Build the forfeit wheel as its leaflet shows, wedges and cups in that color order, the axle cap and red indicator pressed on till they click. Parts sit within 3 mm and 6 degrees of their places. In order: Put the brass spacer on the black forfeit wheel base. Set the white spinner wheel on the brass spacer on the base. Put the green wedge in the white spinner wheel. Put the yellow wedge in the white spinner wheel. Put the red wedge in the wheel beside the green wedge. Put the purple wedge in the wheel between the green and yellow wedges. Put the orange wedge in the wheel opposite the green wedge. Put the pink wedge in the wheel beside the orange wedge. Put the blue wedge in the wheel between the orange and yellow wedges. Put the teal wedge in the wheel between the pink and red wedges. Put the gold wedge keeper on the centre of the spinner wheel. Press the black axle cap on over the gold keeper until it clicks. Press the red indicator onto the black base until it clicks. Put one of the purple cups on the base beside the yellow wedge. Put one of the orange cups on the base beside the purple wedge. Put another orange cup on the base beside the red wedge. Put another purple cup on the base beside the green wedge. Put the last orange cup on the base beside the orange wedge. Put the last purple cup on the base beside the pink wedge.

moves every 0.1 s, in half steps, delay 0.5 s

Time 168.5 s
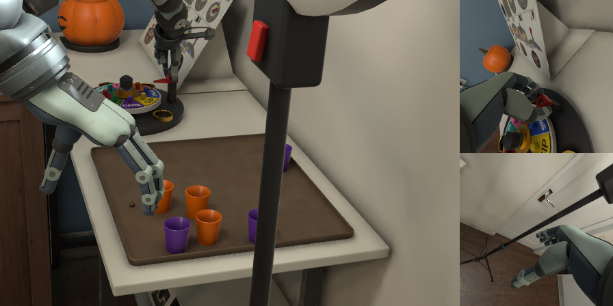C526 R477588406500600500600500490081t513490603i518589604m503590605r489590602e424532462 L479653665508600502524500403029t514483604i520441606m503442605r491465549e459561589

L530442461500516500500t500502500i500498500m500498500
L546460440500524502500t500505500i499495500m500494500e504476444
L559486422502532502500t500509500i499491500m500491500
L567502415502536502500t500510500i500490500m500490500
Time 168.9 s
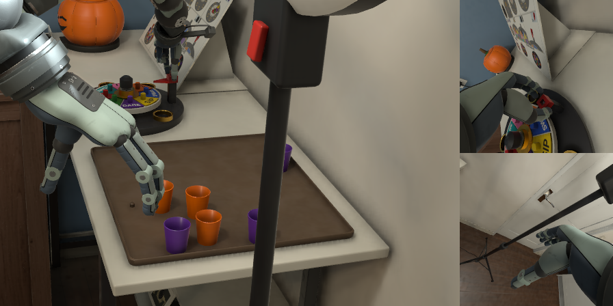C526 R477588406500600500600500490081t513490603i518589604m503590605r489590602e424532462 L479650665507600502524500403030t513482604i520440606m505440605r491466554e458559588

L569504415502536502500
L567504415500536504500
L565504415500536502500
L567502415500538502500
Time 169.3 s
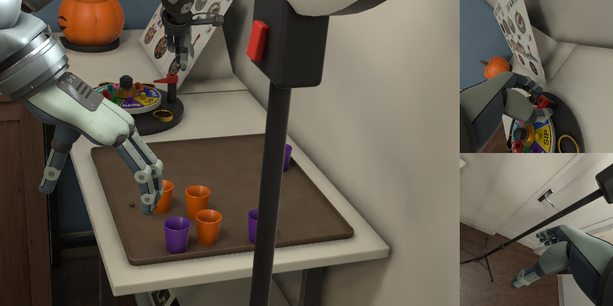C526 R477588406500600500600500490081t513490603i518589604m503590605r489590602e424532462 L488643654507600502507501400038t513486604i520435606m505435605r492466555e458554577

L567504415500538502500
L569504417500536502500
L567504417500536502500
L567502417500536502500
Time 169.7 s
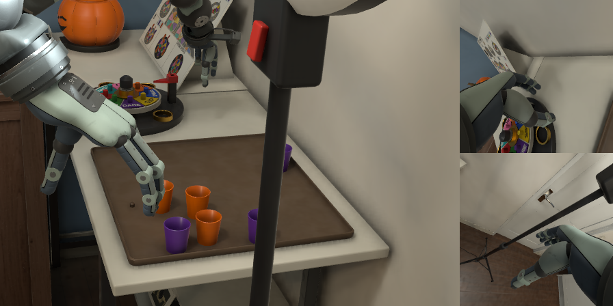C526 R477588406500600500600500490081t513490603i518589604m503590605r489590602e424532462 L505644633505600501477502403052t513493604i520428606m505428605r492466555e460553566

L567502417500536500500
L567504417500536502500
L565508419500536502500e515526471
L555526430500532502500
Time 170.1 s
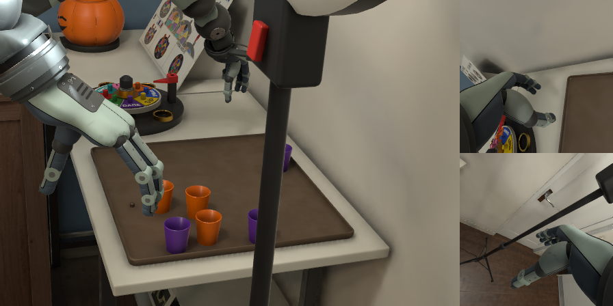C526 R477588406500600500600500490081t513490603i518589604m503590605r489590602e424532462 L517645617503600501454502411052t513493604i520428606m505428605r492466555e462555557

L542542446500524500500
L523546471498514498500
L508536490
L498520500500500500500
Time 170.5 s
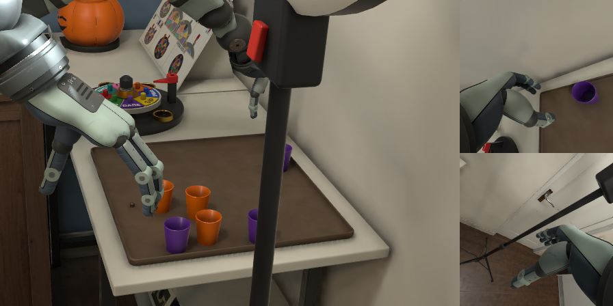C526 R477588406500600500600500490081t513490603i518589604m503590605r489590602e424532462 L532646600501600500433501426052t513493604i520428606m505428605r492466555e464558551

hold
hold
hold
hold
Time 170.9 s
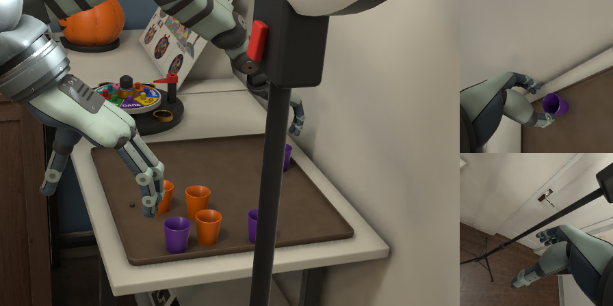C526 R477588406500600500600500490081t513490603i518589604m503590605r489590602e424532462 L538656592501600500424501435052t513493604i520428606m505428605r492466555e468565550

hold
L498498502
L498498504
hold
hold
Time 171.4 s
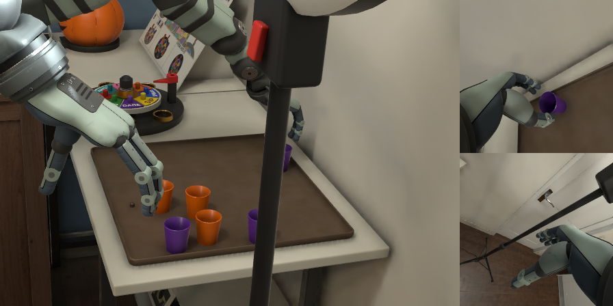C526 R477588406500600500600500490081t513490603i518589604m503590605r489590602e424532462 L538656592501600500424501435052t513493604i520428606m505428605r492466555e468566550

hold
L498506500
L498516500
L498522500
L498524500t500497500i500501500m500502500
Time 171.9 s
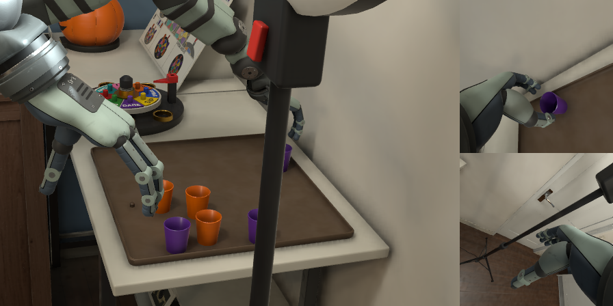C526 R477588406500600500600500490081t513490603i518589604m503590605r489590602e424532462 L538656592501600500424501435052t513493604i520428606m505428605r492466555e468566550

L498522500t500493500i500504500m500505500
L496518500
L496510500i500504500m500505500
Lt500496500i500505500m500505500
Lt500496500i500505500m500505500
